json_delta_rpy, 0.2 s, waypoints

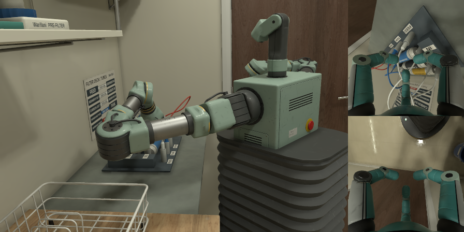R 274 -311 141, -24 -5 -97, 93 25 -25, 33, tips 0 -24 133, 21 13 133, -21 12 132. L 405 252 166, 34 -45 -83, -34 76 -55, 33, tips 0 25 133, 21 -12 132, -21 -12 133. Base. Camera -537 898 552, 76 -59 -27, -63 -77 -6

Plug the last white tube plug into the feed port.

{"right": {"position": {"x": 0.1, "y": -0.1, "z": 0.0}, "thumb": {"thumb_x": 0.0, "thumb_y": -0.3, "thumb_z": 0.3}, "index": {"index_x": 0.5, "index_y": -0.3, "index_z": -0.6}, "middle": {"middle_x": -0.8, "middle_y": 0.2, "middle_z": 0.0}}, "left": {"position": {"x": -20.0, "y": 13.4, "z": 0.3}, "rotation": {"roll": 3.1, "pitch": 2.5, "yaw": 0.1}, "thumb": {"thumb_x": 0.0, "thumb_y": 0.8, "thumb_z": -0.3}, "index": {"index_x": 0.2, "index_y": -0.1, "index_z": 0.1}, "middle": {"middle_x": 0.1, "middle_y": 0.0, "middle_z": 0.1}}}
